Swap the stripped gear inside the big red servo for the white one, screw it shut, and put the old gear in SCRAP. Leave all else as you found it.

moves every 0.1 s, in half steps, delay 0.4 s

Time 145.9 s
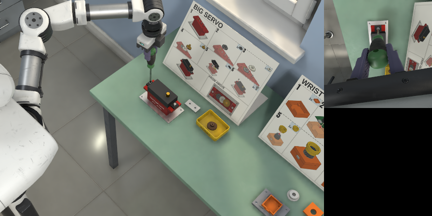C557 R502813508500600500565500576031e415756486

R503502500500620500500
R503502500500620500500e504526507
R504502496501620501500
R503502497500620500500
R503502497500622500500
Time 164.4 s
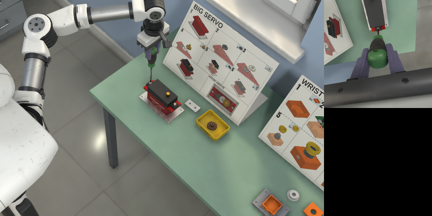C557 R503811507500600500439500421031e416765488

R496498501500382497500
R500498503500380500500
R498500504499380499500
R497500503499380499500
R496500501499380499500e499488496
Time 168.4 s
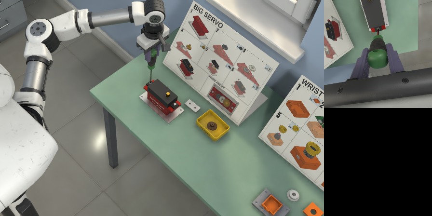C557 R503814507500600501427500432031e416772490

hold
R500502500499500499500
R504502499499508501500
R503502500499546501500
R496502501499580499500e490486498
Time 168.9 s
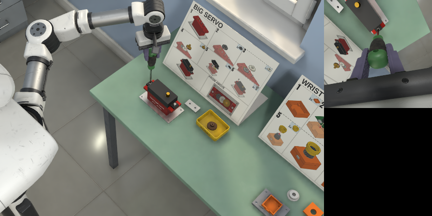C557 R503814507500600500406500467031e416773490

R497502500499562499500
R500502497500526500500
hold
hold
R496502501499546499500
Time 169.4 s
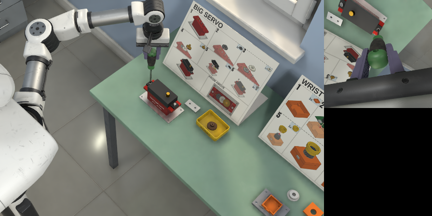C557 R502814507500600500400500504031e416772490

R498502504497584500500
R501502501499564501500
R500502500500526500500
hold
hold
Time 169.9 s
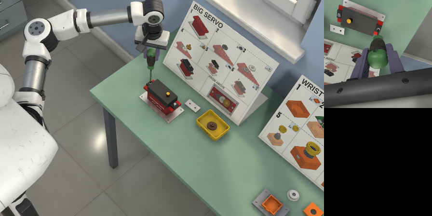C557 R502814507500600500405500530031e415771490

R500502500500548500500
R500502500501586501500
R499502501500568500500
hold
hold
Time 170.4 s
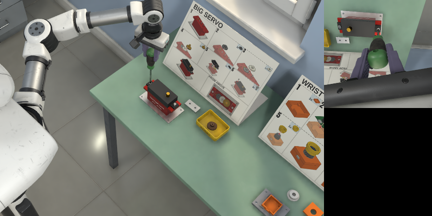C557 R502814507500600500414500551031e415772490

hold
R500502500500530500500
R499502501500554500500
R500502500500542500500
R500502500500518500500
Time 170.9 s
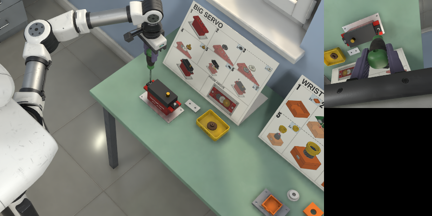C557 R502814507500600500439500579031e415773490

hold
hold
R501462499500498500500
R504430496500484500500e513446490
R509430492500452500500e513430485
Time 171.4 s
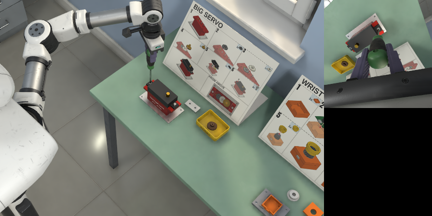C557 R502814507500600500460500592031e415774490

R515468486500418500500e510452488
R517490486499400499500e512472492
R516496485499394499500
R515496481500392497500
R517498484499390499500
R519496485499390499500e517486495
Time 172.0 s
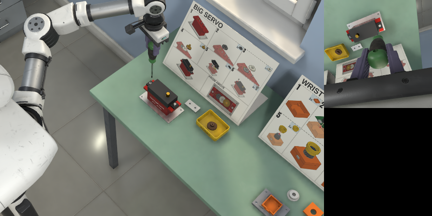C557 R504803505500600500432500574031e417763488

R519496482499392499500e517488495
R520498481500392500500
R519496482500390500500
R515496481500390497500
R515496483500392497500
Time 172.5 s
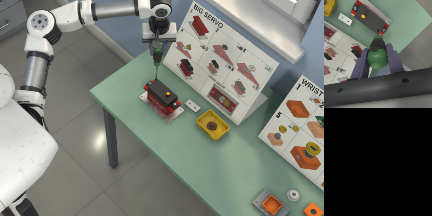C557 R508802501500600500402500482031e420758486

R517496484499392499500e516488493
R517496484499390499500e518508502
R520498481500390500500e517506500
R520498484500390500500e517496495
R518496481501392499500e517502498
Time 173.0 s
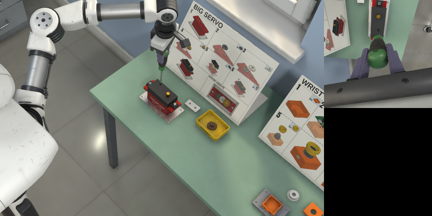C557 R513801496500600500462500407031e424752484

R513496482500392497500
R516496485499390499500e516498496
R517496484499390499500e520502498
R520498481500392500500e519494493
R519498482500392500500e518502496
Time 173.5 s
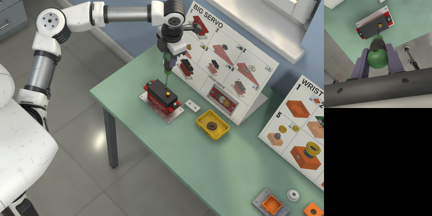C557 R518801491500600500558500419031e429753483

R516496485499392499500e518502496
R515500486499396499500e513492493
R515510486500416500500e511496495
R512522489500442500500e511522506
R504540493500468500500e504534513
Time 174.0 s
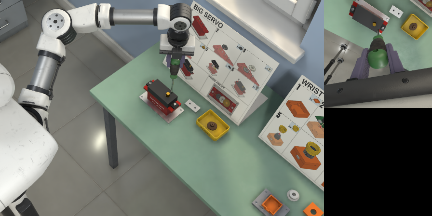C557 R523800487500600500600500506031e433752482

R501544499
R500528500
R500510497500500500500
hold
hold
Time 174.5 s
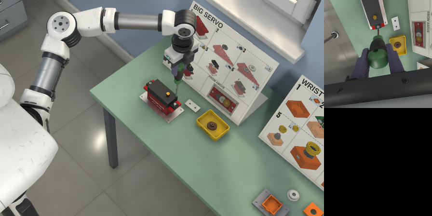C557 R526805484500600500575500566031e436755483

R499508501
R500518503
R500522503
R499520501
hold
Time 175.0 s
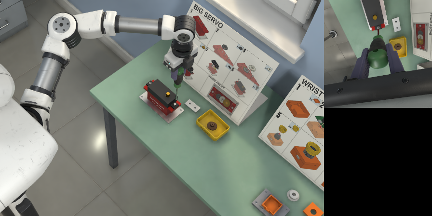C557 R526808483500600500574500567031e436757483

R500504500
hold
hold
R501502501500548500500
R503504503500598500500
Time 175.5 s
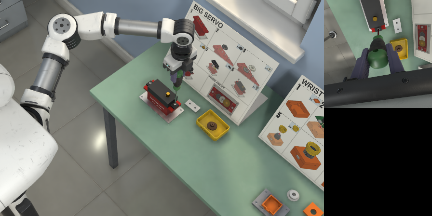C557 R526813484500600500574500567031e436759484

R503504503500618500500
R504504502500620500500
R506504497501622501500
R506504497501622501500
R501504499500622500500
